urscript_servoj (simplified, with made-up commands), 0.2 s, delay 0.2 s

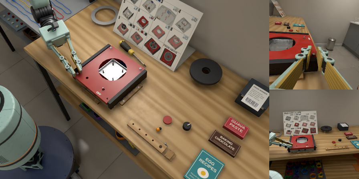R joints 30 48 139 -59 70 7, 168 -396 78, -86 -43 -28, -44 90 0, 19. Torso joints 75. Base. Camera -534 -585 947, 54 -6 -84, -12 -99 0
servoj([0.5304, 0.8374, 2.4318, -1.0263, 1.2195, 0.1142])
rq_move(227)
set_torso([0.075])
set_base([0.000, 0.000, 0.0000])

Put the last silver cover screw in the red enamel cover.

servoj([0.5303, 0.7999, 2.4367, -1.0163, 1.2355, 0.0848])
set_base([0.000, 0.000, -0.0002])
